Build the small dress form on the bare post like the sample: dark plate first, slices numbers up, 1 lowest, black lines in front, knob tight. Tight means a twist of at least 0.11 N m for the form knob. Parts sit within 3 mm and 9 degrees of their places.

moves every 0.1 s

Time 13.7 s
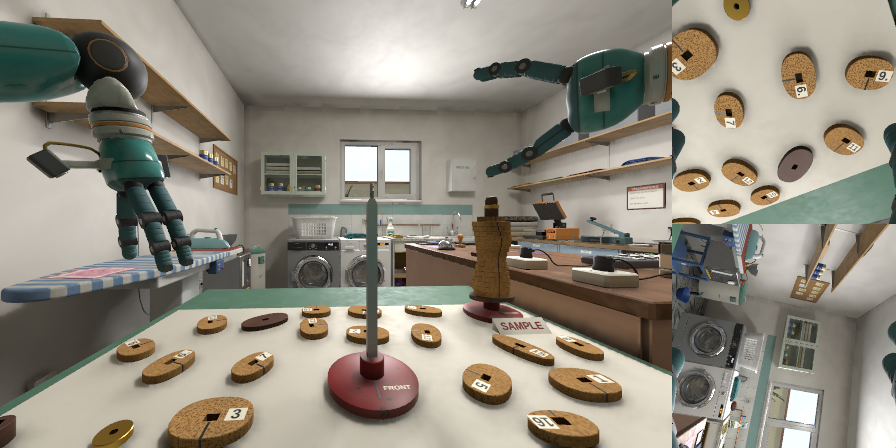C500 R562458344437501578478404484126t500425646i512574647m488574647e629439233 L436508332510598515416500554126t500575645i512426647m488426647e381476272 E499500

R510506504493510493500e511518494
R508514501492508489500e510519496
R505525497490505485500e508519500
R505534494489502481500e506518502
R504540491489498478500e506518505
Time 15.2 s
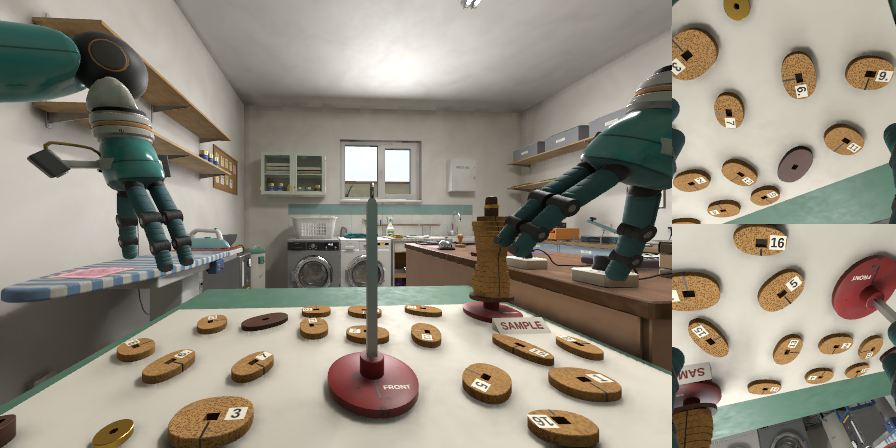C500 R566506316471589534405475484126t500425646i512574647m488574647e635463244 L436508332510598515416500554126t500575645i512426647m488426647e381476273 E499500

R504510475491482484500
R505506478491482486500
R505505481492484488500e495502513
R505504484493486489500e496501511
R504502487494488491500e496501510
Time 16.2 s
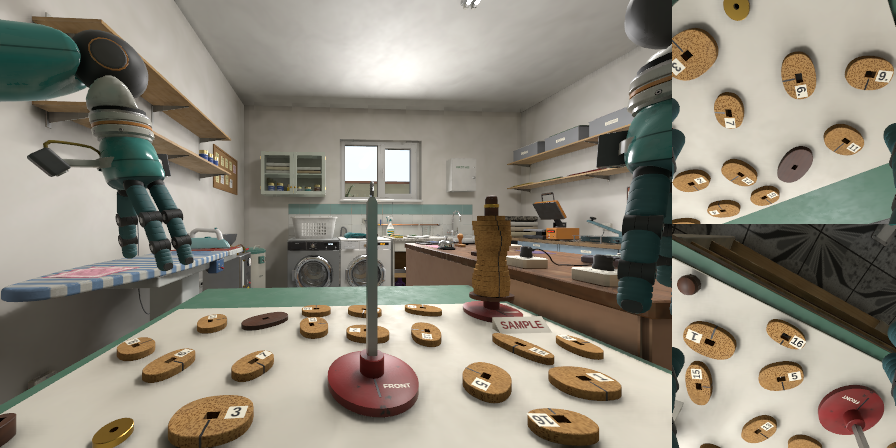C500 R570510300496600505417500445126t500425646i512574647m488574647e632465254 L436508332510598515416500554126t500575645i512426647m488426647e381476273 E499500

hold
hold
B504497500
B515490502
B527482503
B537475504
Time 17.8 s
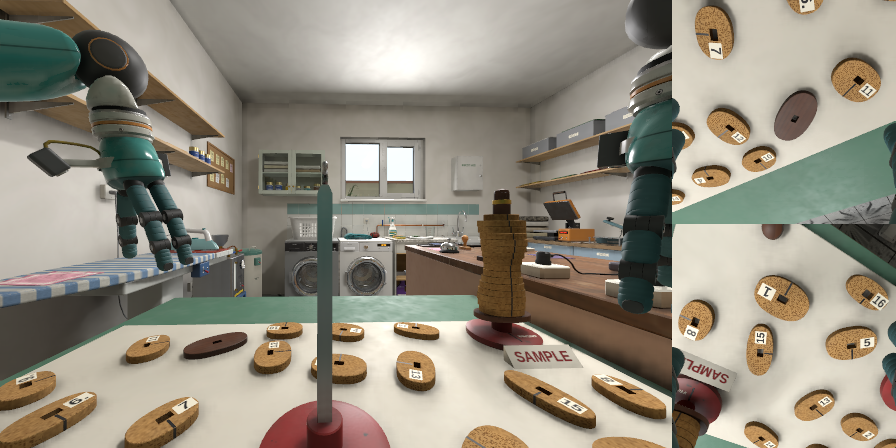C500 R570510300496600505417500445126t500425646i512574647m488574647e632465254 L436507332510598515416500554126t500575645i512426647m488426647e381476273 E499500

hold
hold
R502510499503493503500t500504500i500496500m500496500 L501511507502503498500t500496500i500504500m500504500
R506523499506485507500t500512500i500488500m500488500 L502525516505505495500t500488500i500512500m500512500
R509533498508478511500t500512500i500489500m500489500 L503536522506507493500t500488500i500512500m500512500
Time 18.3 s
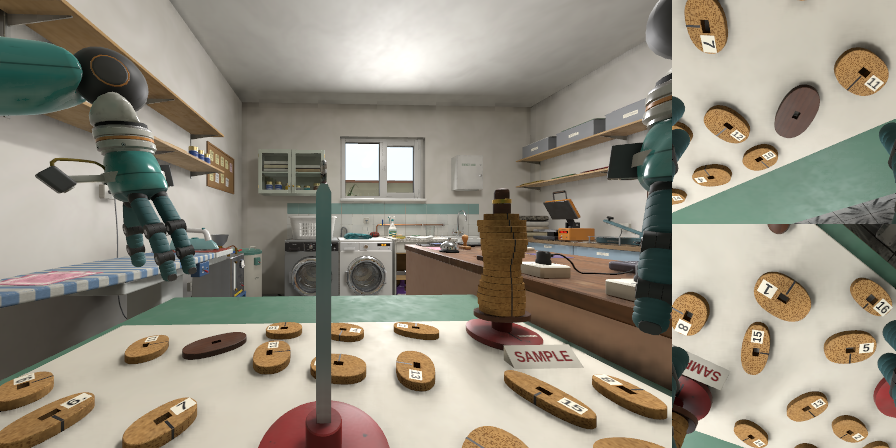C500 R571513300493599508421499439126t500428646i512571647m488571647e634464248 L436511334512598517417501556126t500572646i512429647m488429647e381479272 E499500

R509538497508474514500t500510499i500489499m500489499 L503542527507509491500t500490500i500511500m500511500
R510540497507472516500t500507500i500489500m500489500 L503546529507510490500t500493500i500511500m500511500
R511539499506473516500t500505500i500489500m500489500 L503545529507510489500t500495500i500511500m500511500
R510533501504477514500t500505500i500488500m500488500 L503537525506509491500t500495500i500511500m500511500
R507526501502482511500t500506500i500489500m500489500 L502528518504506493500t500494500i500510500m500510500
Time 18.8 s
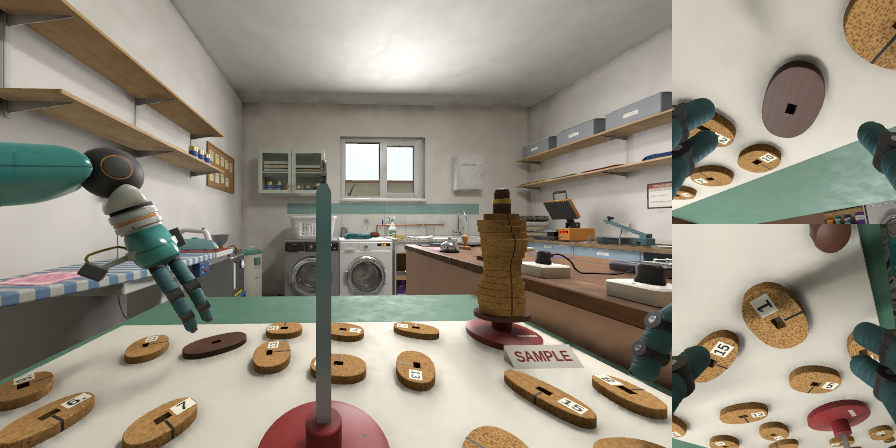C500 R576535300460591509463493407090t500443646i512550647m488550647e637458235 L438535350534591524430507571090t500557646i512450647m488450647e383494271 E499500

R504514500501490506500t500508500i500496500m500496500 L501514510502503496500t500492500i500504500m500504500
Rt500509500i500495500m500495500 Lt500491500i500504500m500504500
R500500499500499500500t500509500 L499500500501500500500t500497500i500500499m500500499
Rt500499500i500498500m500498500 Lt500497500i500507500m500507500
Rt500507499i500491499m500491499 Lt500500499i500501500m500501500
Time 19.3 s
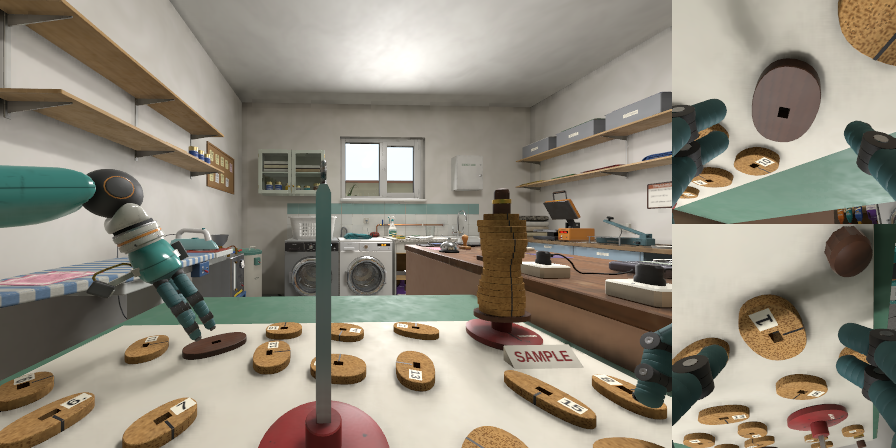C500 R577539299455589505472492404072t500454646i512542647m488542647e637461235 L439539353538589525432508573075t500549646i512456646m488456646e384496271 E499500

Rt500503500i500499500m500499500 Lt500496499
Rt500504500 Lt500493500i500504500m500504500
L505504503t500499500i500499500m500499500
L511510507500499500500t500499500
L514515508t500501500
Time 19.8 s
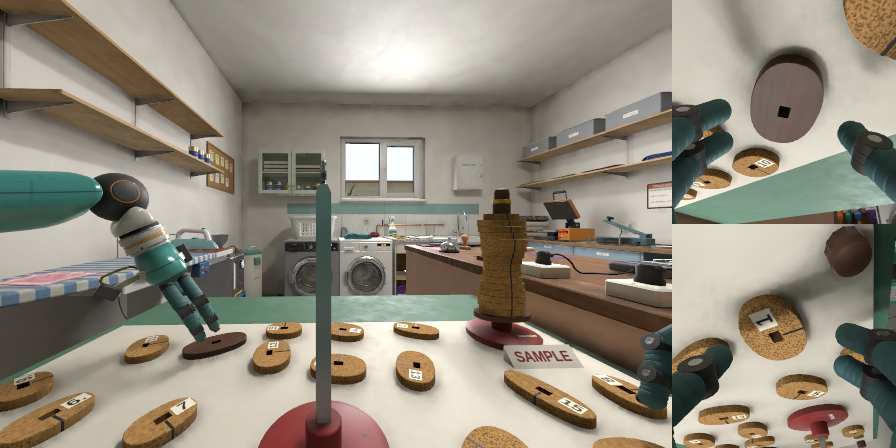C500 R577539299455589505472492404066t500457646i512541647m488541647e637461236 L441541354538589525432508573070t500544646i512458647m488458647e386498273 E499500

L511517507500499500500
L506516504
L503511501
L500506500
hold
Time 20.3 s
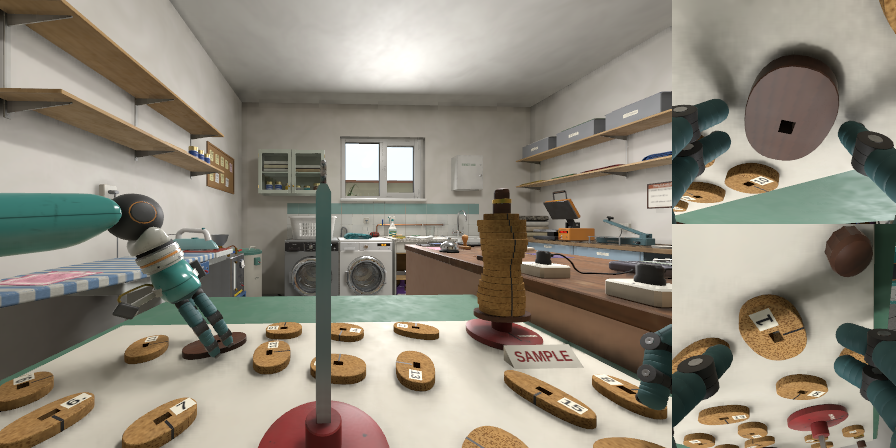C500 R577539299455589505472492404067t500457646i512541647m488541647e637461235 L444548356537589526431508572071t500544646i512457647m488457647e389501274 E499500

hold
hold
L500501500
L500502500
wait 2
Lt500492500i500508500m500508500
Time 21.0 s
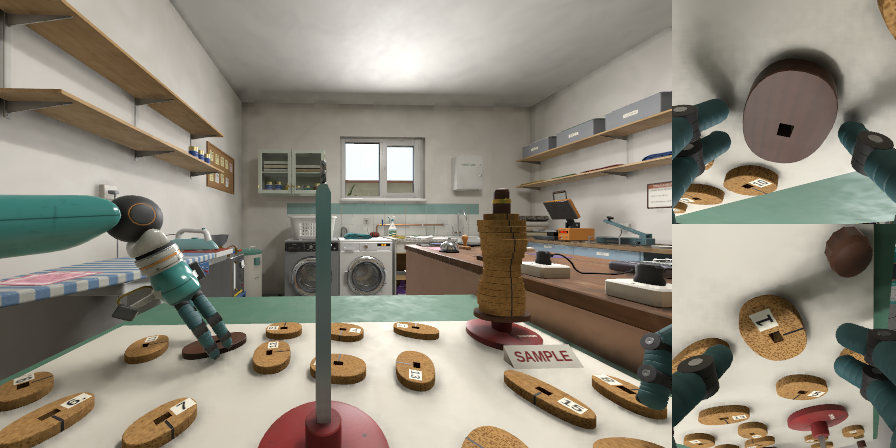C500 R577539299455589505472492404067t500457646i512541647m488541647e637461235 L444548356537589526431508572070t500544646i512457647m488457647e389501274 E499500

Lt500488500i500512500m500512500
Lt500488500i500512500m500512500
Lt500498500i500501500m500501500
Lt500496499i500503499m500502499
Lt500492499i500506499m500503499
Lt500491498i500507499m500505499
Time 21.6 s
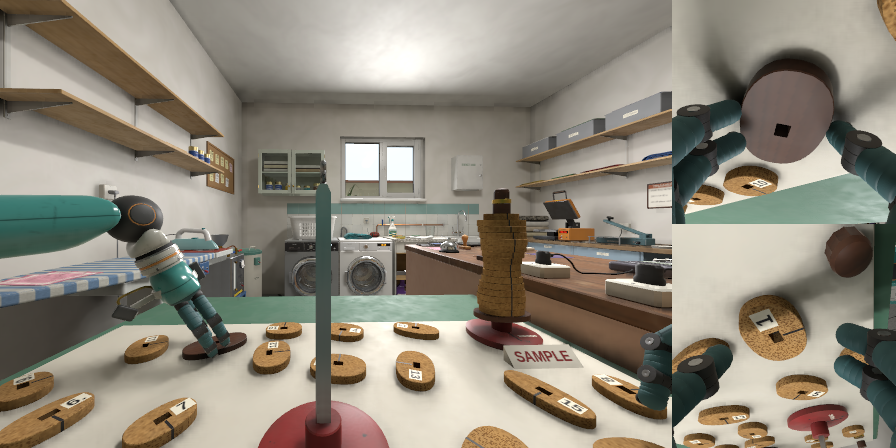C500 R577539299455589505472492404067t500457646i512541647m488541647e637461236 L444548356537589526431508572053t500536646i512465647m488467646e389501274 E499500

Lt500490499i500509499m500505500
Li500510499m500505500
Lt500491499
Lt500491498i500512498m500503499
L501496500
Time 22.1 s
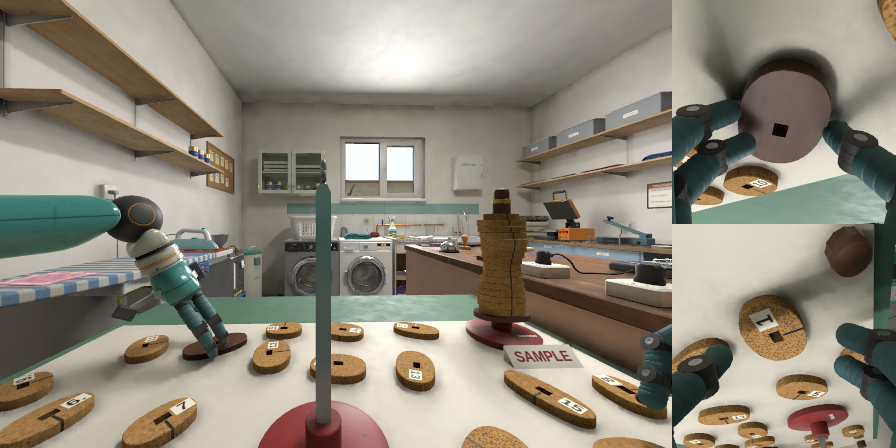C500 R577539299455589505472492404067t500457646i512541647m488541647e637461236 L444548356537589526431508572048t500534645i512465647m488474646e389501274 E499500

L501489500
L504477497500501500500
L511466491500504500500
L520458485500507500500e497480504
L527455479500509500500t500502501i500499501m500496501
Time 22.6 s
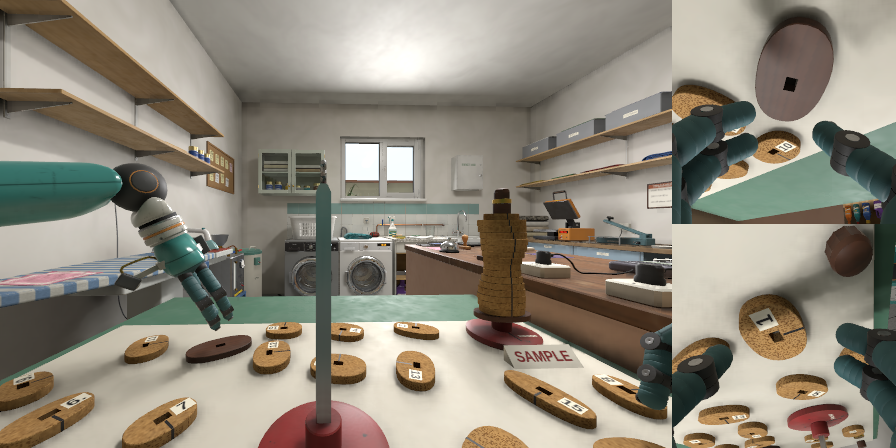C500 R577539299455589505472492404067t500457646i512541647m488541647e637460235 L448537353538589524434508575035t500527644i512474645m488476645e388495276 E499500

L531455476500510500500
L526464480500509500500m500496501
L513482490m500498501
hold
L500501501499500499500
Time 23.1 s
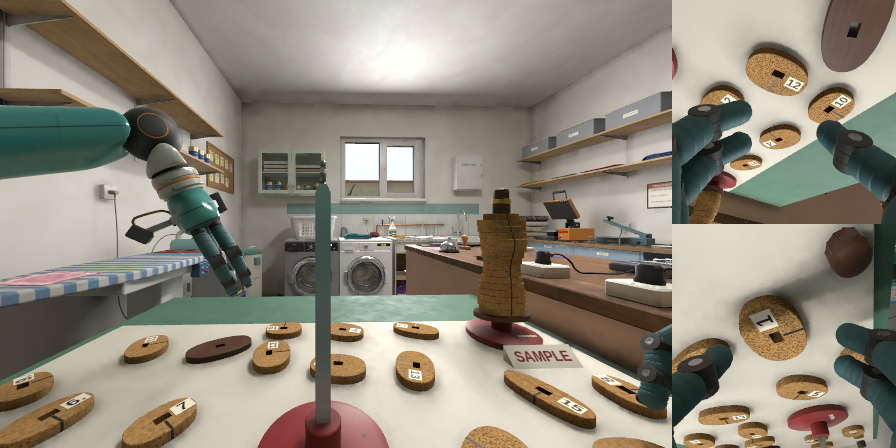C500 R577539299455589505472492404067t500457646i512541647m488541647e637461236 L459520344541589519445507583042t500530645i512472647m488471647e389489278 E499500

hold
L500500500
L497503501t500506500i500493500m500494500
L489512503500499500500t500514500i500485500m500486500
L479522506500497500500
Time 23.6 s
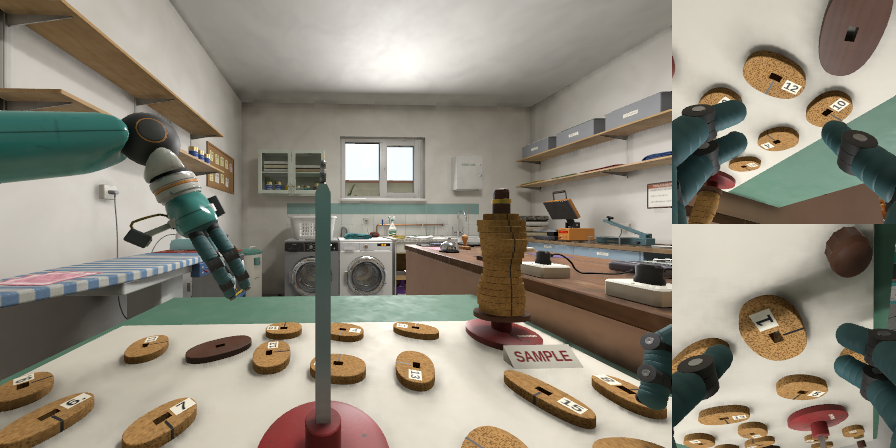C500 R577539299455589505472492404067t500457646i512541647m488541647e637461235 L457522345541589519444508583054t500536645i512465647m488465647e388490277 E499500

L470531509500496500500
L466535510500496500500
L471530509500496500500
L479521506500497500500
L490511503
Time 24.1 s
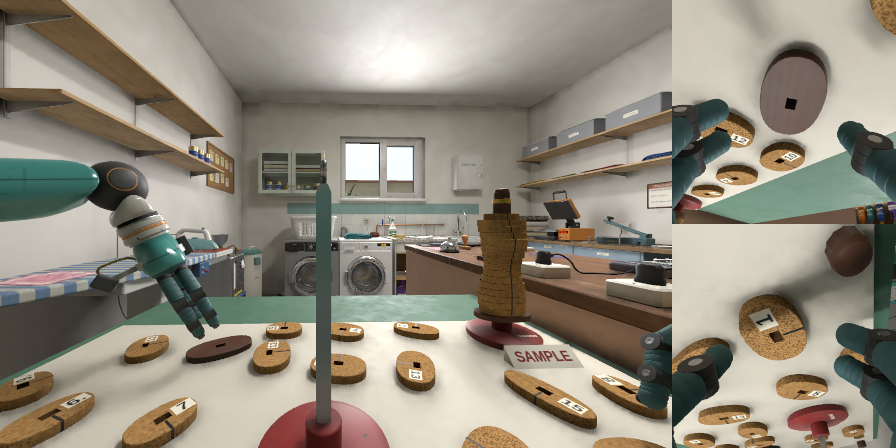C500 R577539299455589505472492404067t500457646i512541647m488541647e637460235 L442537349540589521439509578070t500544645i512457647m488457647e384496272 E499500

hold
L500500500
hold
L502502501
L508509505500498500500
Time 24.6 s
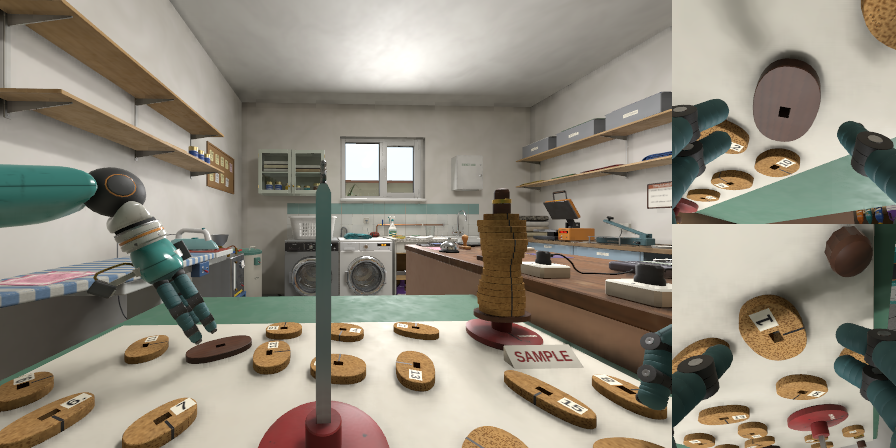C500 R577539299455589505472492404067t500457646i512541647m488541647e637461235 L442539350540589522438508578070t500544645i512457647m488457647e384497272 E499500

L514516509500497500500
L516519509500497500500
L512519507
L506516504501499501500
L502510501
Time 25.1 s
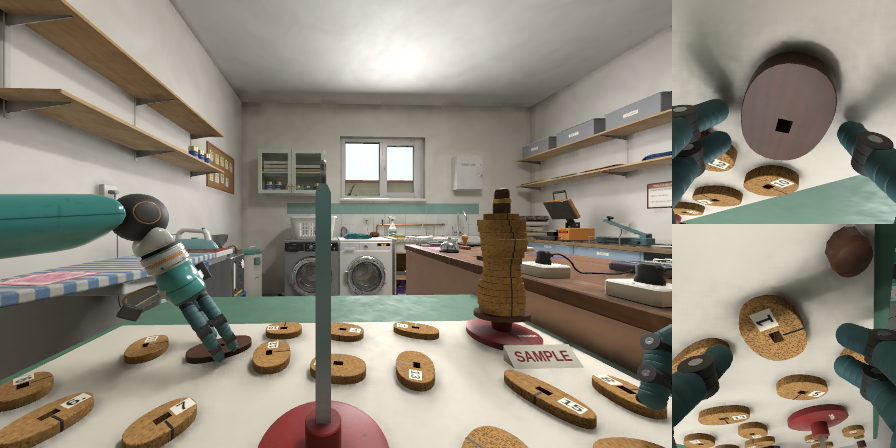C500 R577539299455589505472492404067t500457646i512541647m488541647e637461235 L448548354538589524435508576070t500544645i512457647m488457647e389501275 E499500

L500504500
hold
Lt500501501
hold
L500502499499500499500t500494500i500506500m500506500
Lt500488500i500512500m500512500
Li500512500m500512500
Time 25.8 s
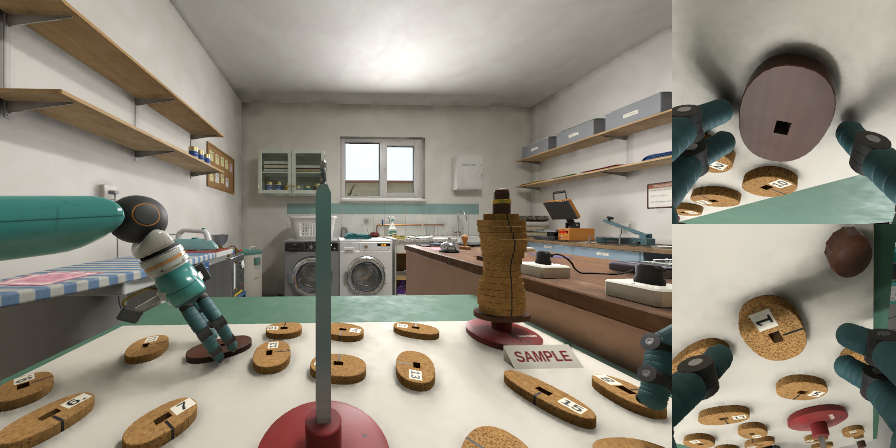C500 R577539299455589505472492404067t500457646i512541647m488541647e637461236 L448548354538589525435507576066t500543646i512460647m488460647e389502274 E499500

Lt500496500i500501500m500501500
Lt500496499i500502499m500502499
Lt500493499i500505499m500503499
Lt500490498i500507499m500506499
hold
